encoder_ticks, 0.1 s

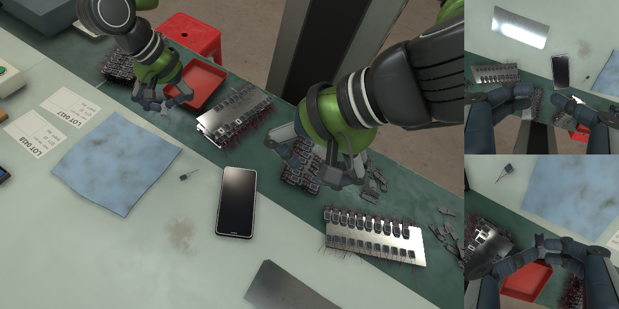R joints 7 -15 97 31 -108 51, 310 -196 78, 0 0 -100, 56 -83 0, 6, tips 0 -12 129, 12 11 131, -12 11 130. L joints -3 -16 124 38 -93 115, 371 139 235, 0 0 -100, 25 -97 0, 24, tips 0 21 130, 12 -20 131, -12 -21 131. Torso joints 767. Camera 637 151 621, -49 -25 -84, -56 82 9
2131,1873,3154,2396,817,2631,6,0,-12,129,12,11,131,-12,11,130,2017,1869,3457,2482,991,3353,24,0,21,130,12,-20,131,-12,-21,131,767

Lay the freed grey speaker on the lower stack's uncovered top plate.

2163,1829,3165,2313,774,2468,0,0,-10,127,12,10,130,-12,9,129,1971,1878,3412,2482,1015,3327,21,0,19,129,12,-18,130,-12,-20,130,767
